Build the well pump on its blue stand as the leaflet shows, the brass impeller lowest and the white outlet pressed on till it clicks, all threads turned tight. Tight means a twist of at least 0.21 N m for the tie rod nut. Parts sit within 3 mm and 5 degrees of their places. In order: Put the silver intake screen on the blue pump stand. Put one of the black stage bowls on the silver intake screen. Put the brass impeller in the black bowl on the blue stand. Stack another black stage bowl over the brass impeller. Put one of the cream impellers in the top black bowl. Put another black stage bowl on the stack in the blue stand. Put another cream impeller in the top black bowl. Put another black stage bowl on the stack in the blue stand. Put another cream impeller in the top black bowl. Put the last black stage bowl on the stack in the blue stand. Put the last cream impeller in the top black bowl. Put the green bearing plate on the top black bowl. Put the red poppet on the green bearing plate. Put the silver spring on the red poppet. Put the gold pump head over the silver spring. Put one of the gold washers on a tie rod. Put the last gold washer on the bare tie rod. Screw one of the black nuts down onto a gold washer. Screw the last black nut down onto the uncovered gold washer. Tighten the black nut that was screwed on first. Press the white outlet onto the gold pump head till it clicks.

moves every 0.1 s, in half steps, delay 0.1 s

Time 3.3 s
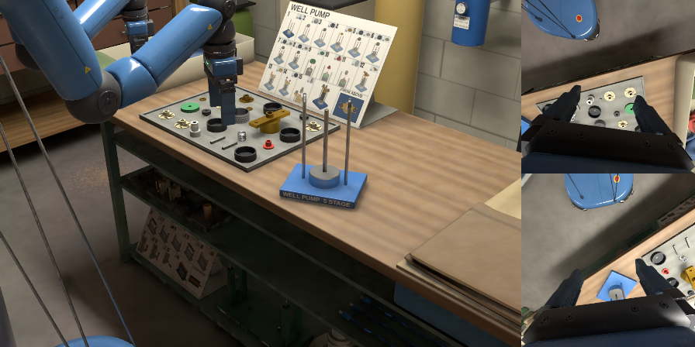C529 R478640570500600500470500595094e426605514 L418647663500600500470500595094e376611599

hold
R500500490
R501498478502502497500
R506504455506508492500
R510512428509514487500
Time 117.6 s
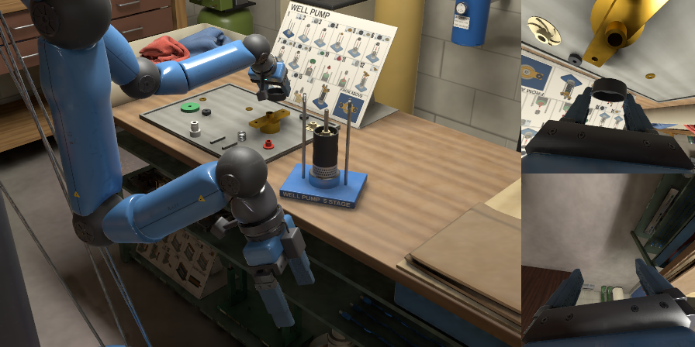C529 R512667449534593487535500594094e430651487 L510673686524575562407500536057e427633610

L522448407500502500500
L522448407499504501500
L524448409
L524450409500502500500
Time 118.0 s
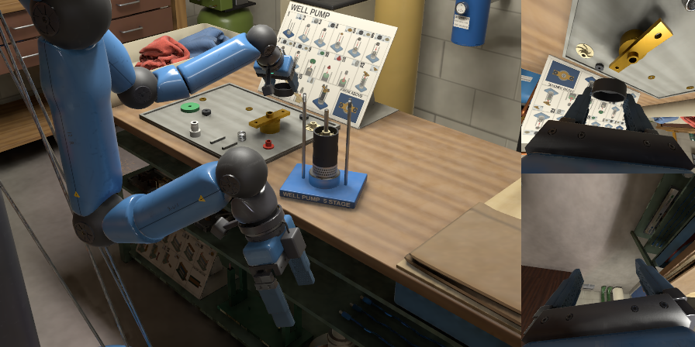C529 R513667449534593487535500594094e430651487 L514662666525575561408500538057e427636601

L522450407500502500500
L522450407
L524450406
L524452406
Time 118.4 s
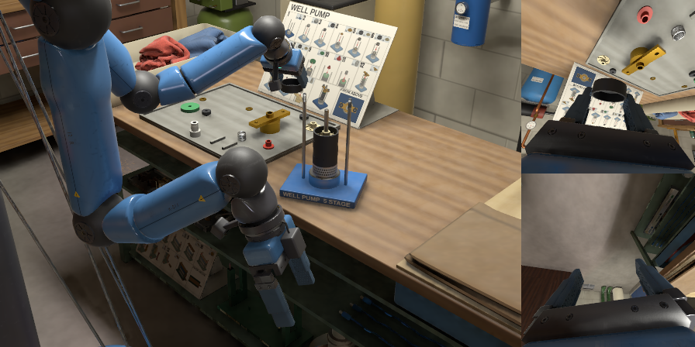C529 R513667449534593487535500594094e430651487 L519651645526575561408500539057e431636594

L522454407
L524452406
L525450407
L527450409
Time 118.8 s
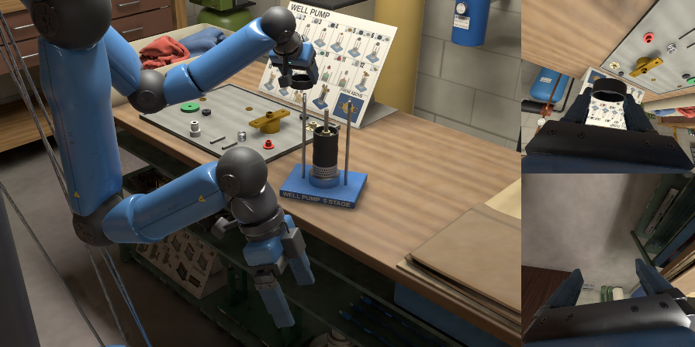C529 R513667449534593487535500594094e430651487 L525640625526575561408500539057e437632586

L527450409500498500500
L527454409501496501500
L525462405
L523474402500496500500
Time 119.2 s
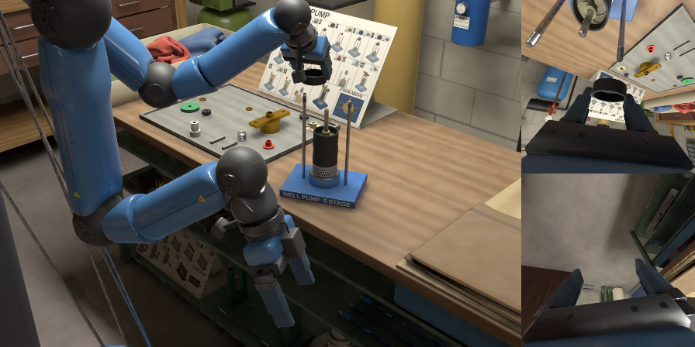C529 R513667449534593487535500594094e430651487 L531630604525575562407499538057e445625576

L513500403
L504526408499496499500
L499540432
L500542462500498500500
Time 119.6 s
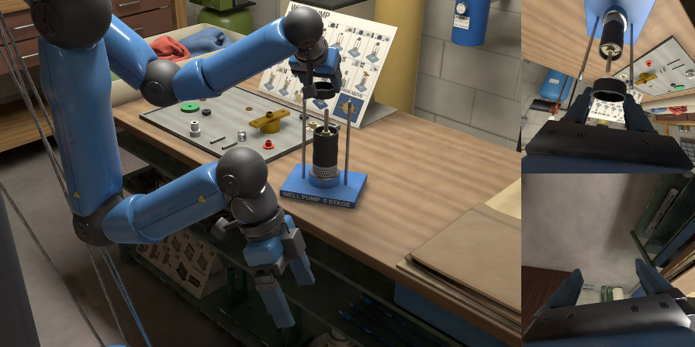C529 R513667449534593487535500594094e430651487 L533631584523574563406500535057e448620566

L507534502500498500500
L513522532
L514514541
L512510536
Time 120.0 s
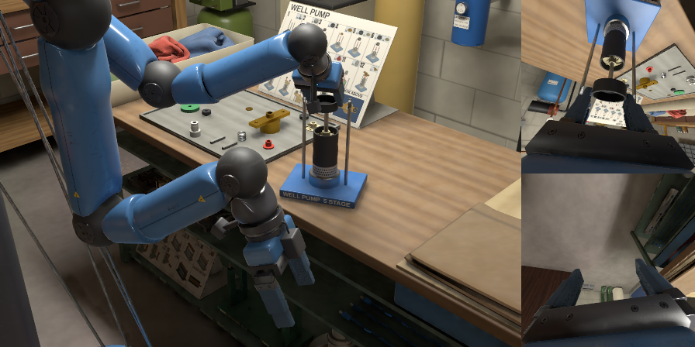C529 R513667449534593487535500594094e430651487 L535638585522574563406500534057e448620565

L507504519
hold
hold
hold
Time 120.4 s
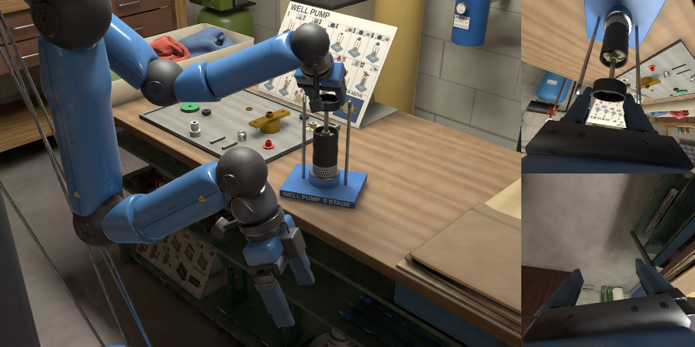C529 R513667449534593487535500594094e430651487 L536639589522574563406500534057e448620567

hold
L499502501
L499508501
L499518501
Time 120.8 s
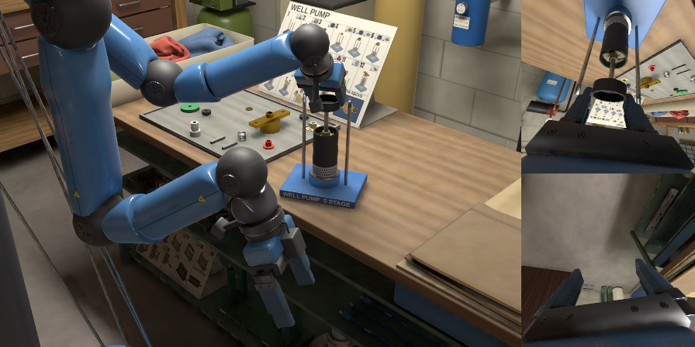C529 R513667449534593487535500594094e430651487 L536640589522574563406500534057e448620567

L500530500
L500546500
L500558500
L500550500
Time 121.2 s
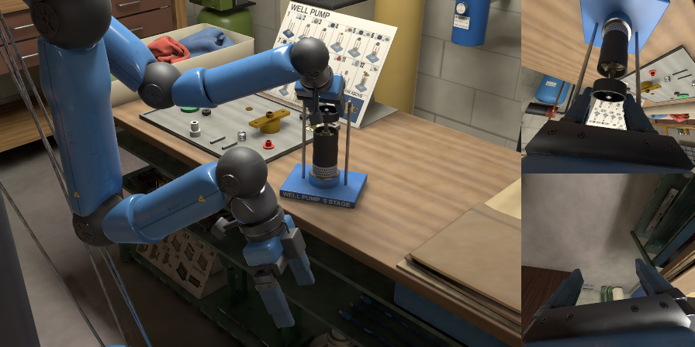C529 R513667449534593487535500594094e430651487 L536648589522574563406500534057e447622568

L500532500500500500510
L499514499500500500506
hold
hold
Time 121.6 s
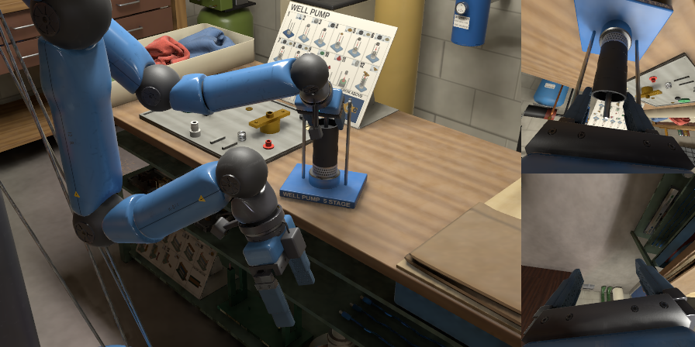C529 R513667449534593487535500594094e430651487 L536654589522574563406500534065e446623568

hold
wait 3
L496490493
L493476481
L488460467
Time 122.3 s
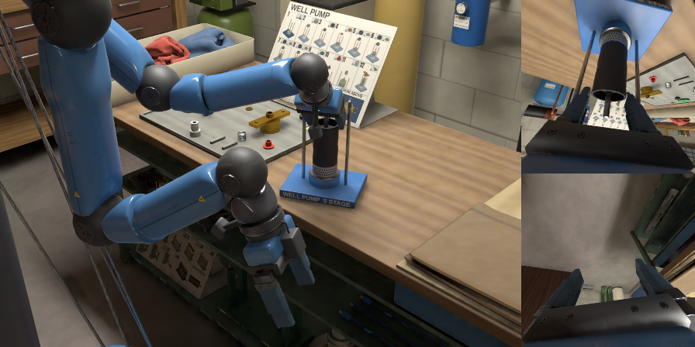C529 R513667449534593487535500594094e430651487 L536653588522574563406500534063e445623568

L484446457500500500467
L483440464500502500500
L484436483
L484430515501506501500
